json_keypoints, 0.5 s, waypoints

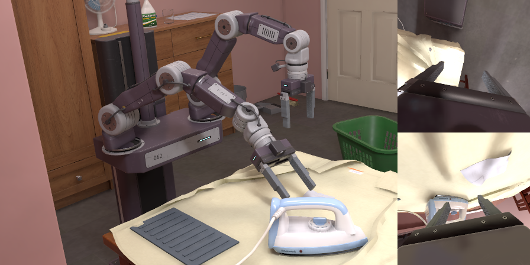R 724 -57 70, 80 -10 -59, 12 99 0, 79. L 448 271 118, 0 0 -100, 0 100 0, 110. Camera 1555 -999 701, -75 57 -34, 63 77 -9
{"right": {"points": [627.5, -45.3, 140.2, 718.0, -106.3, 69.8, 730.0, -7.6, 69.9]}, "left": {"points": [448.8, 271.0, 238.2, 448.5, 335.9, 118.1, 448.4, 205.9, 118.3]}}

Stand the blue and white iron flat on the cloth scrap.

{"right": {"points": [654.6, -138.5, 107.8, 739.5, -232.2, 78.2, 781.1, -141.9, 78.6]}, "left": {"points": [448.4, 270.8, 238.3, 448.4, 335.7, 118.3, 448.3, 205.7, 118.3]}}
